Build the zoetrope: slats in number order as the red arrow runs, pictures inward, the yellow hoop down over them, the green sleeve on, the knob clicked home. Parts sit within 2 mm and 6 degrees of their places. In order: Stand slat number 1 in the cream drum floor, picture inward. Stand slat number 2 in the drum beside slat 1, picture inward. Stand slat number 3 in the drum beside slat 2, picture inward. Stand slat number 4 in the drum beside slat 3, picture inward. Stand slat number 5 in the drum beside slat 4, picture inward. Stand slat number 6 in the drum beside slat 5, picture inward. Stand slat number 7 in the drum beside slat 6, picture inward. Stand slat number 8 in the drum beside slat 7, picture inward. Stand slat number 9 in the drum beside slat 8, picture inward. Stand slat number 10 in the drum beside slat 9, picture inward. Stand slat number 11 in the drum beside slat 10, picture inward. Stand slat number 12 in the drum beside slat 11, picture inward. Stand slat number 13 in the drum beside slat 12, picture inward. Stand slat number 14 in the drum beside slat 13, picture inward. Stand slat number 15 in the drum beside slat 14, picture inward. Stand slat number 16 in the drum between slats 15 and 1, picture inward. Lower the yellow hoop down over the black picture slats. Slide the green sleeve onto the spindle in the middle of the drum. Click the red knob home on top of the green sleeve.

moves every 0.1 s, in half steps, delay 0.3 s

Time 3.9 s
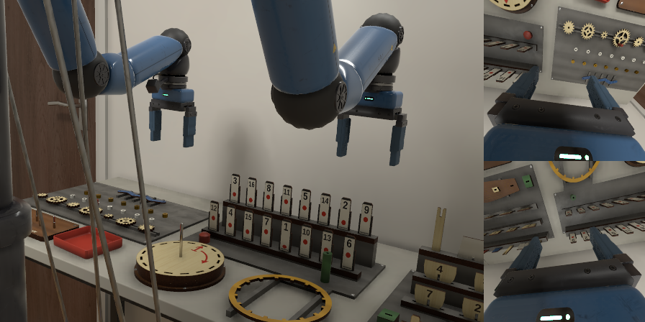C513 R563550492500600500417500555094e524514427 L461560559500600500417500555094e428515487

hold
B502502505
B505509519
B510517537
B514524551
B516527559
R492500509 B515528560
B514525554
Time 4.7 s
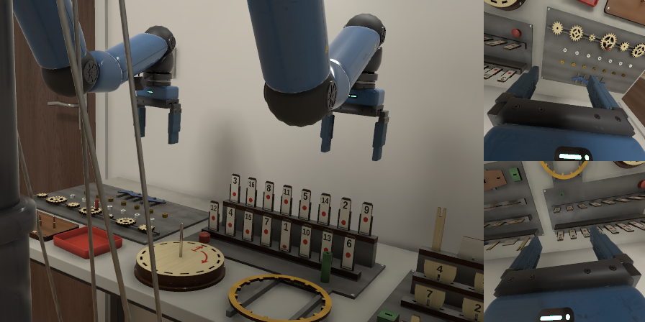C513 R551549509499600500412499547094e518514441 L442559565499600501412499547094e417515491

B511519542
B506511525
L509490489
hold
hold
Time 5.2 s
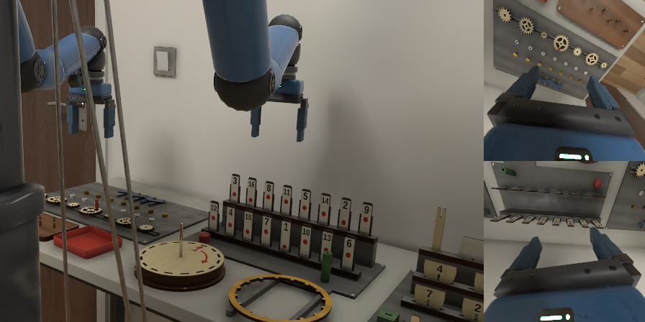C513 R520549541501600499405501530094e502514466 L403560576501600500405501530094e394515497

hold
hold
hold
hold
hold
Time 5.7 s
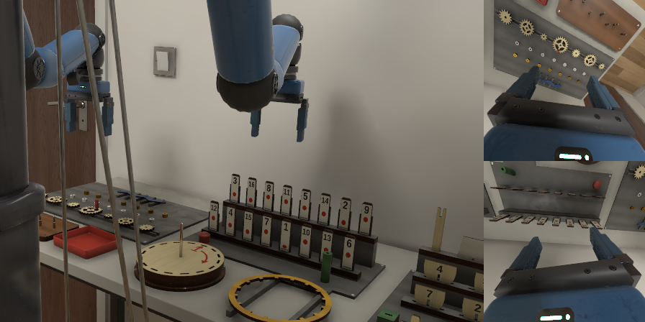C513 R522550539500600500405500530094e502514465 L406559574500600500405500530094e394515497

hold
hold
R500512491503498499460
R494526484506494496460
R489540471510486491460
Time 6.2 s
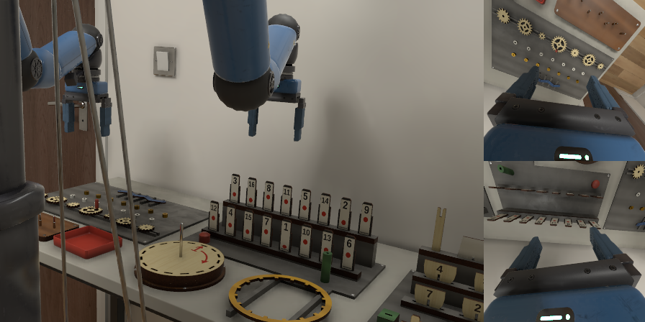C513 R522550539500600500405500530094e502514466 L405559575500600500405500530094e394515497

R488552458514482489500
R488562447517480486460
R488568442519478487460
R489562449516480488465
R493550462512484488500
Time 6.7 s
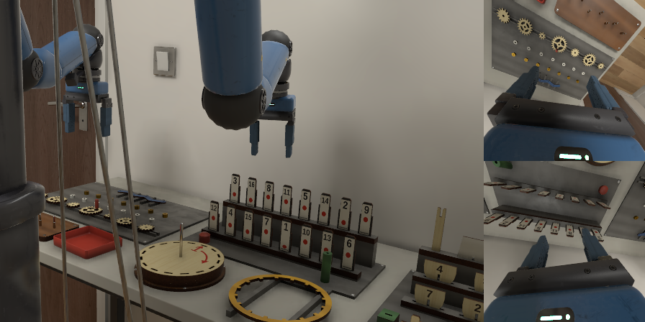C513 R519562530508599511402506518051e497522448 L405560575500600500405500530094e394515497

R496534479506490492500
R497522492
hold
R500504500502500501500
R500500500
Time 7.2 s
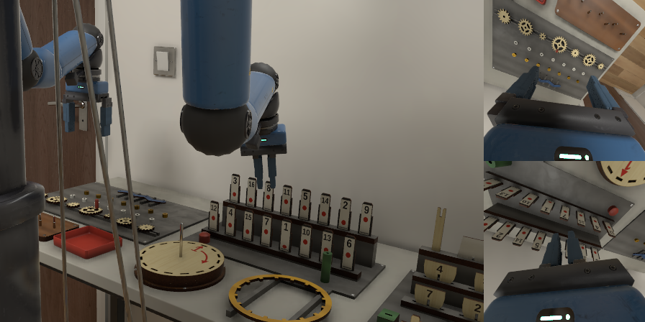C513 R517574521514597521401513506016e493526431 L405560575500600500405500530094e394515497

hold
hold
hold
hold
hold
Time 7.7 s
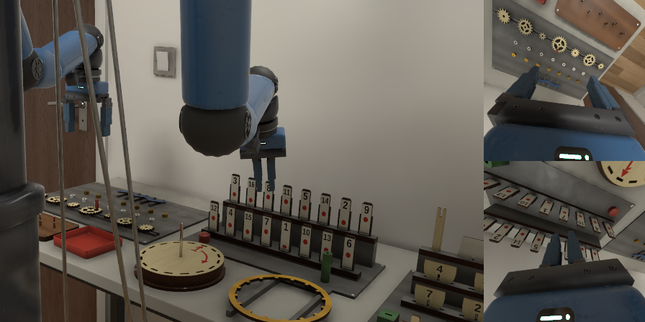C513 R517574521514597522401513506016e493526431 L405559575500600500405500530094e394515497

hold
R500498500
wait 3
R501498498496494498500
R506498496495484498500
R512498492490468498500
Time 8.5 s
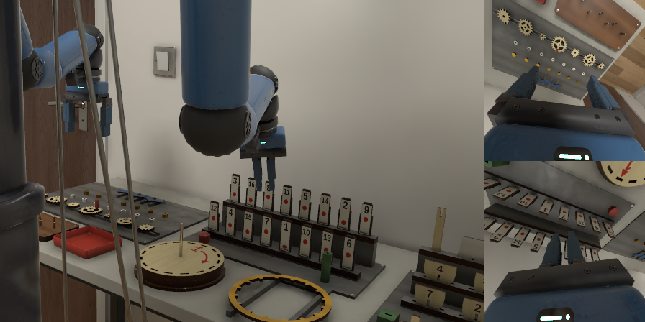C513 R517574522514597522401513506016e493526431 L405560575500600500405500530094e394515497

R518498488484454497500
R527502483479438497500
R532508481478424501500
R532524481477422503500
R530540482481428503500
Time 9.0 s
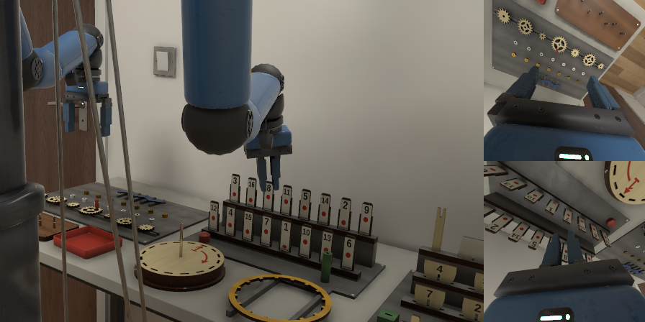C513 R520574520510598516404514476016e494525434 L405560575500600500405500530094e394515497

R524554484485440504500
R518560488489456504500
R510558493495474502500
R504552495497486501500
R503536499
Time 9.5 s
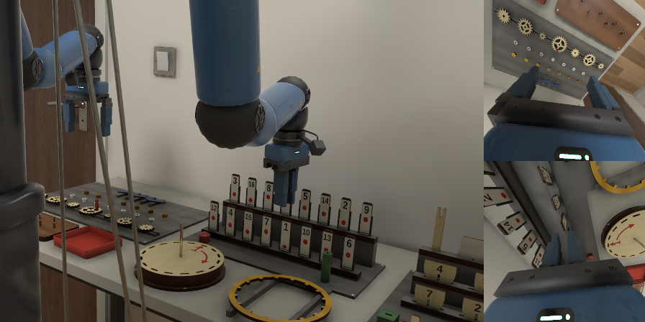C513 R529586515500600501441501420016e498524440 L405560575500600500405500530094e394515497

R500520500
R498510499
hold
hold
hold
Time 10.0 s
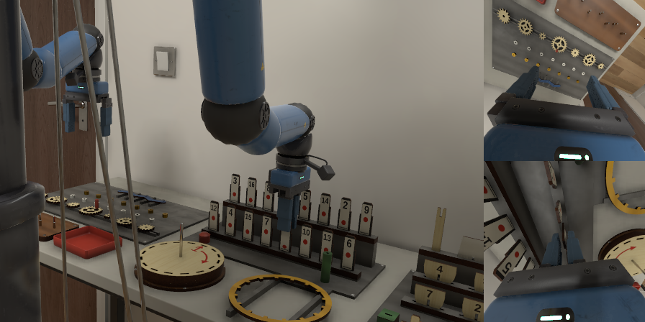C513 R529595515500600500446500416016e499523442 L405560575500600500405500530094e394515497

hold
R500498500500500500484
hold
hold
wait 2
R501492498
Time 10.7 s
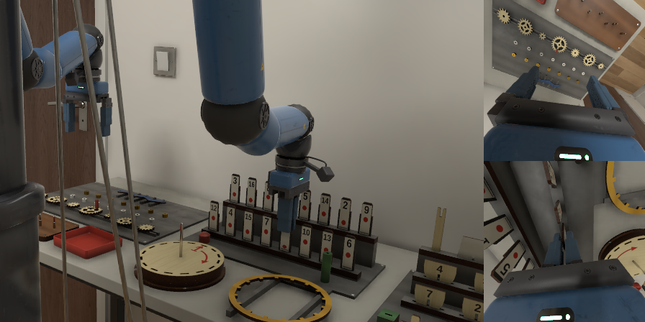C513 R529595514500600500446500416003e499523442 L405560575500600500405500530094e394515497

R500482500
R495466498
R487452499
R472446499
R451446496500500500500
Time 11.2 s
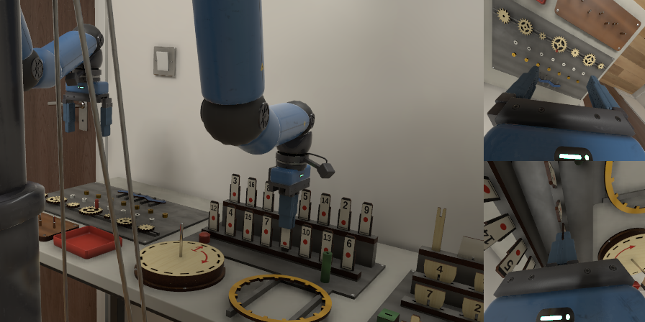C513 R529591514500600500446500416003e499524441 L405560575500600500405500530094e394515497

R427456492
R409470493
R397488492
R390504491
R399520491
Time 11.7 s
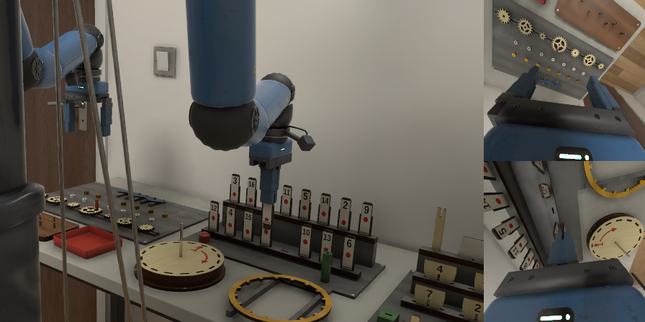C513 R513578513501600500446500416003e494525436 L405560575500600500405500530094e394515497

R417532494
R439538495
R458538497
R479532497
R494522499
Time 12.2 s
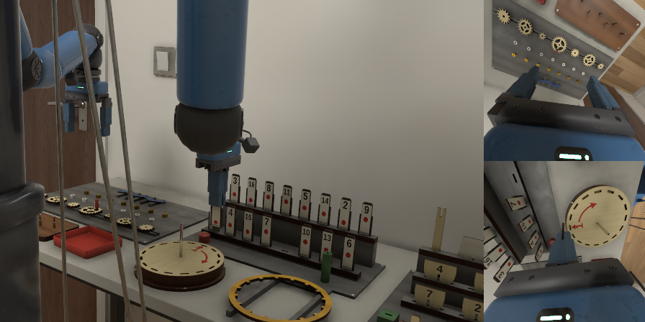C513 R489584511501600500446500416003e490526431 L405560575500600500405500530094e394515497

R498510499
R500504500
hold
hold
hold
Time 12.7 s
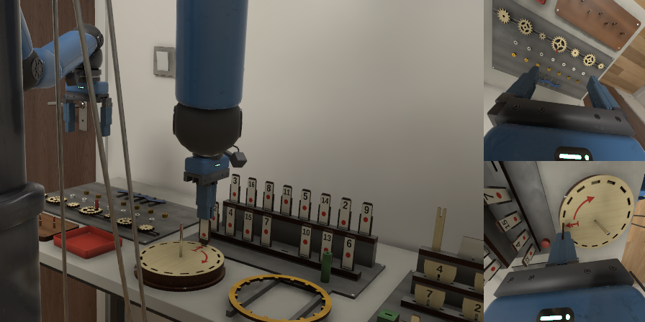C513 R486589511500600500446500416003e490526431 L405560575500600500405500530094e394515497

R499500502
R499504502
R499506502
R500510500
R498514499
R498516499
R500510500
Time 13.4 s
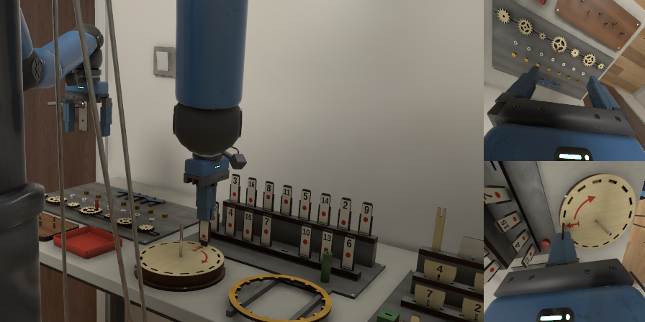C513 R486591511500600500446500416003e490526432 L405560575500600500405500530094e394515497

hold
hold
R500502500500500500513
hold
hold
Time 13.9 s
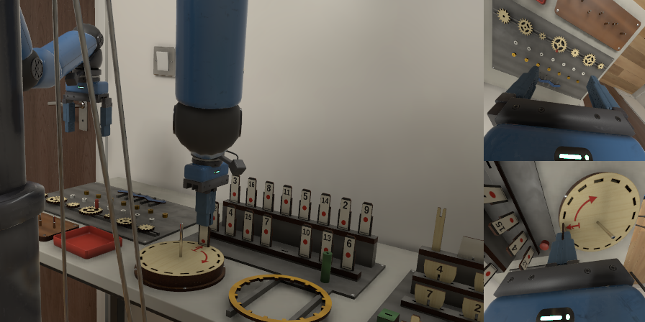C513 R486593511500600500446500416003e490526432 L405560575500600500405500530094e394515497

hold
hold
hold
R501494498
R501486498
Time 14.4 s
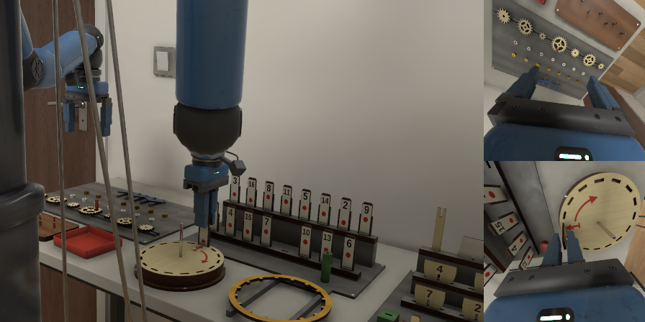C513 R486593511500600500446500416016e490526432 L405560575500600500405500530094e394515497

R500472500
R500456500
R508440501
R521426503
R540426504
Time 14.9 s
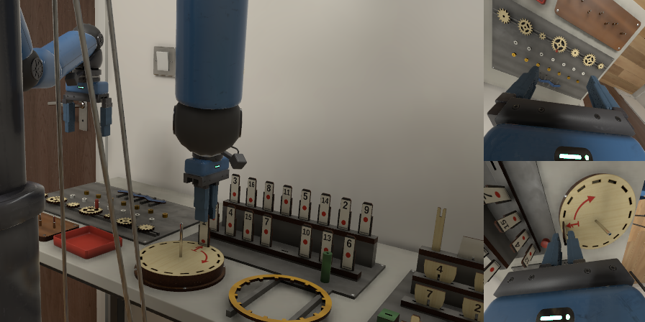C513 R486587511500600500446500416016e490526431 L405560575500600500405500530094e394515497

R560438507
R582458508
R603476510
R613488512
R617496512
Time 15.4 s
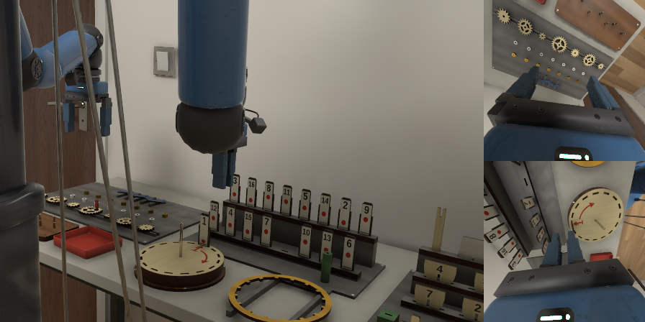C513 R502570513500600500446500416016e492525434 L405560575500600500405500530094e394515497

R619498513501500498500
R619500513
R616500514
R616500514
R606504512
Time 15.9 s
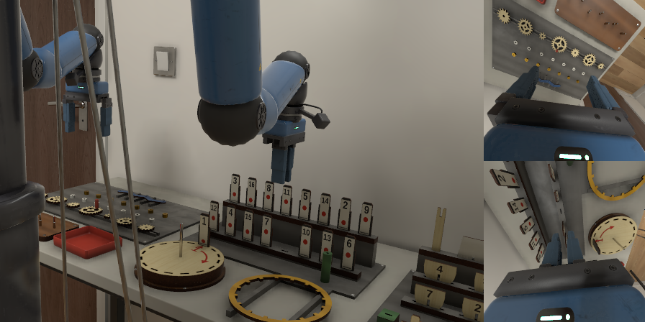C513 R534569516499600500446500416016e500523444 L405560575500600500405500530094e394515497

R592508510
R569520506
R546534505
R525542502
R510544502
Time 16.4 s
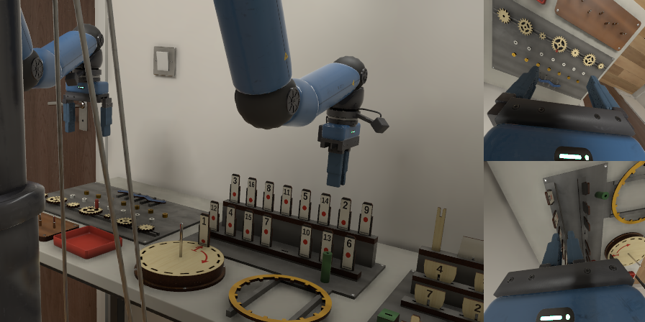C513 R559572519499600500446500416016e513517453 L405560575500600500405500530094e394515497

R502540501
R498530499
R498516499
hold
hold
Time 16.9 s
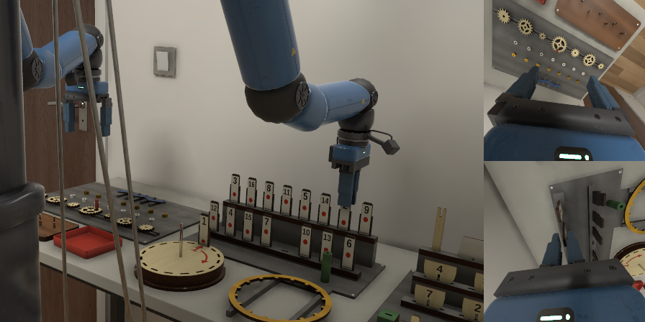C513 R561582519500600500446500416016e515516455 L405560575500600500405500530094e394515497

hold
R500500500500500500484
hold
hold
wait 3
R500494500
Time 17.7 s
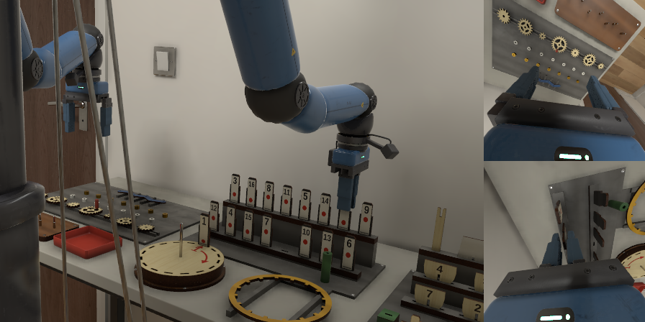C513 R561583519500600500446500416012e515516455 L405560575500600500405500530094e394515497

R500486500
R498474499
R495458498
R483446495500502500500
R466442494500506500500
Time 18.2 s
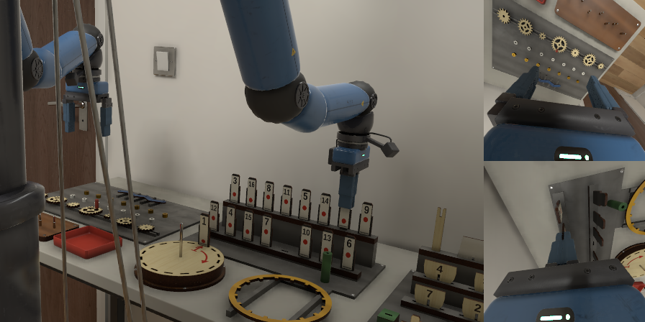C513 R561580519500600500446500416003e515516454 L405560575500600500405500530094e394515497

R444450488500510500500
R422464483499512502500
R404478480499514502500
R392490477499518502500
R384500475499520502500
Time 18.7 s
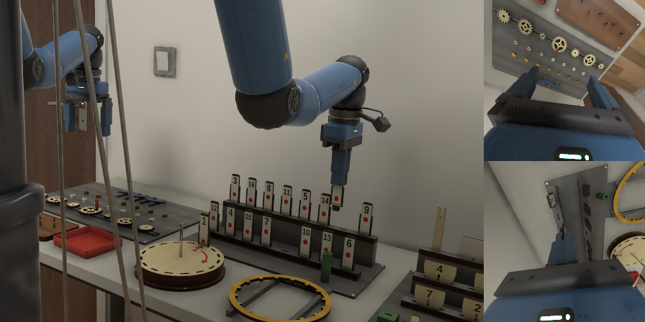C513 R552567517501600501441501419003e508520449 L405560575500600500405500530094e394515497

R382508475499518502500
R382520475499518502500
R384536475499520502500
R390554478500518500500
R401570481500516500500
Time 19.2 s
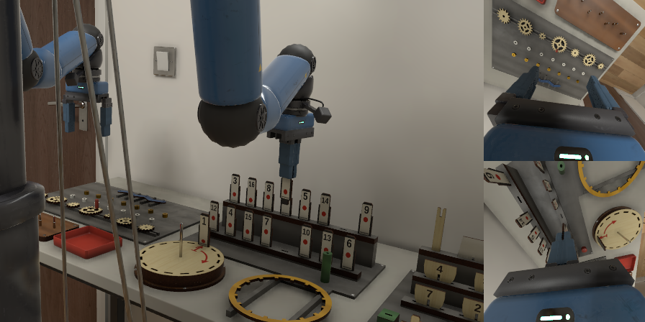C513 R521566511500600500429500430003e495525436 L405560575500600500405500530094e394515497

R421574487501512503500
R440568491501510503500
R463554495
R482534496
R494518499
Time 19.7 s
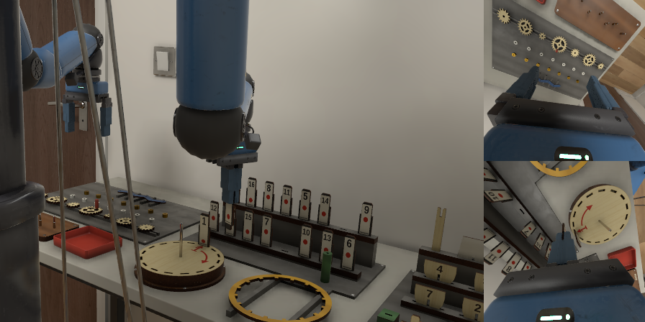C513 R495582506501600500419500441003e491526426 L405560575500600500405500530094e394515497

R498508499
R500502500500502500500
hold
R500500500500500500500
hold
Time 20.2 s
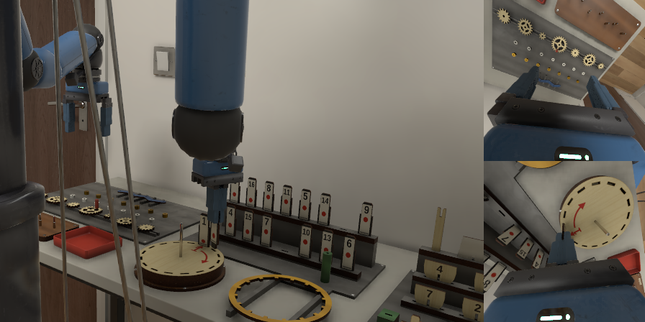C513 R491589505500600500418500443003e490526425 L405560575500600500405500530094e394515497

hold
R499502502
R498504504
R499506502
R500510500
R500514500
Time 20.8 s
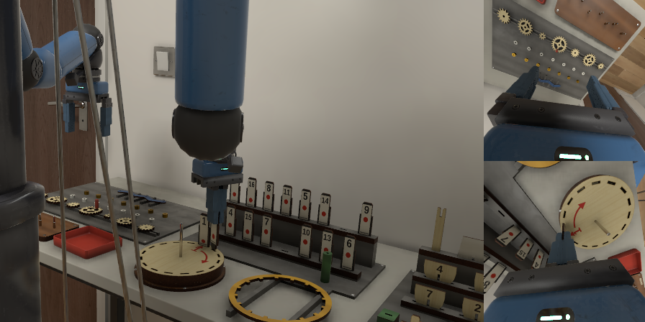C513 R491590506500600500418500443003e490526426 L405560575500600500405500530094e394515497

R500516500
R500510500
hold
hold
R500500500500500500513
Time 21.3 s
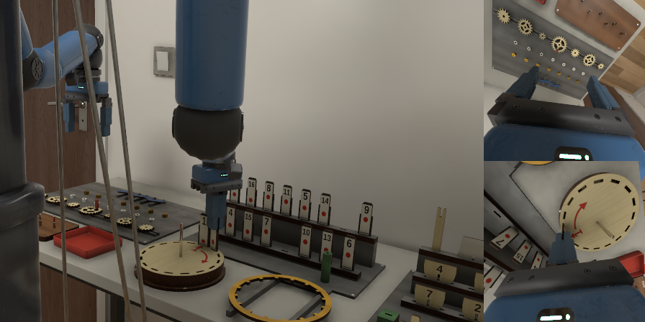C513 R491593506500600500418500443003e490526426 L405560575500600500405500530094e394515497

hold
hold
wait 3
R501498498
R499490497
R498480499
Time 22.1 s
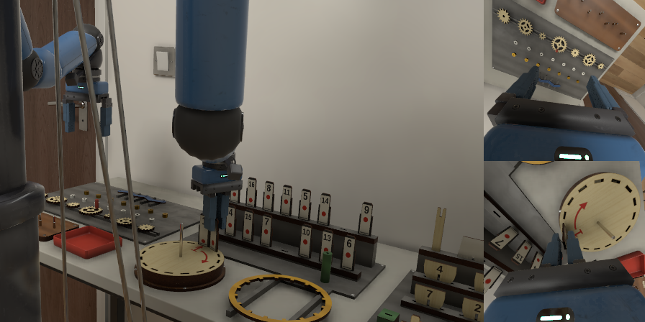C513 R491593506500600500418500443016e490526427 L405560575500600500405500530094e394515497

R499462502
R502446505500498500500
R505432519500496500500
R507426538500492500500
R511434559500488500500
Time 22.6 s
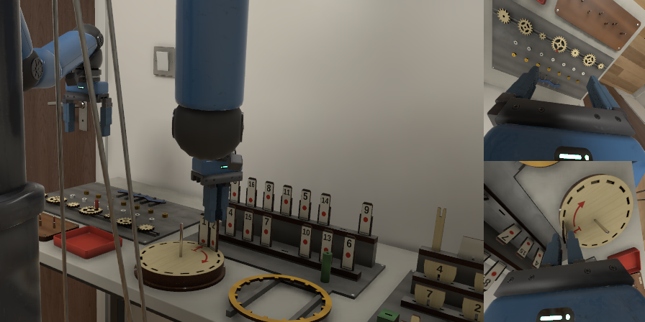C513 R491585506500600500418500443016e490526426 L405560575500600500405500530094e394515497

R515448581500484500500
R518468599498478499500
R519484611500476500500
R521492616500476500500
R522498614500476500500
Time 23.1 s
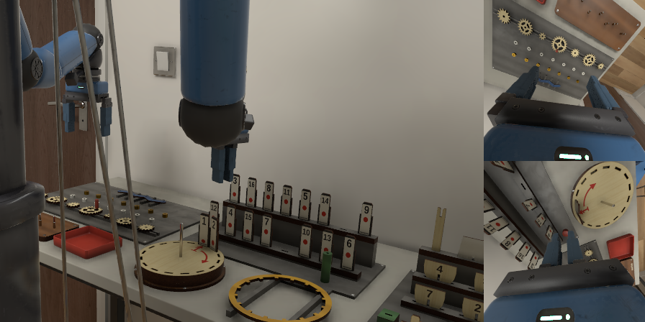C513 R495570525500600500427500432016e491523446 L405559575500600500405500530094e394515497

R518504599503478499500
R515512581503482499500
R511526559502488501500
R507538538502492501500
R504546517
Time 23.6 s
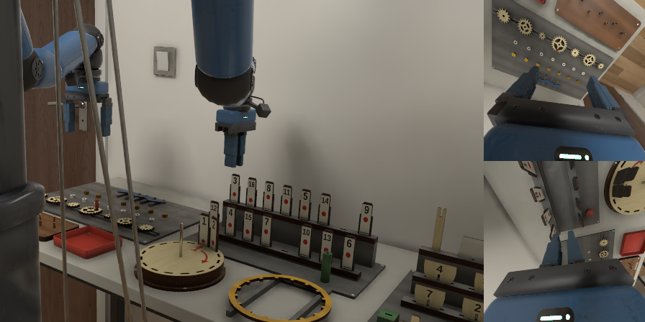C513 R500570553500600499443500418016e494509474 L405560575500600500405500530094e394515497

R500546504
R500536500
R500524500
hold
hold
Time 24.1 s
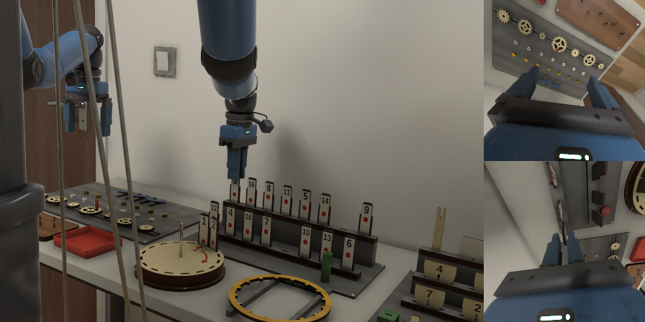C513 R501581559500600500446500416016e495503481 L405560575500600500405500530094e394515497

R500500500
hold
R500500500500500500484
hold
hold
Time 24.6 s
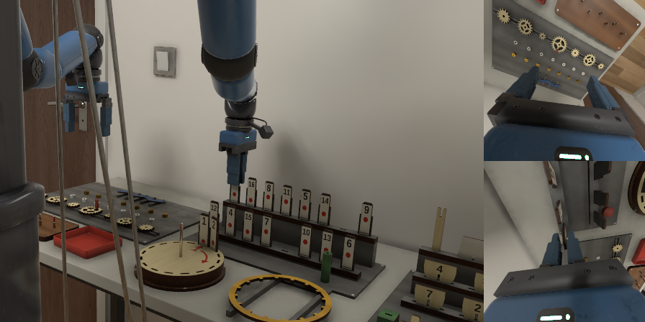C513 R501583559500600500445500416016e495503482 L405560575500600500405500530094e394515497

hold
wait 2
R500498500
R500490500
R501480498
R500466496
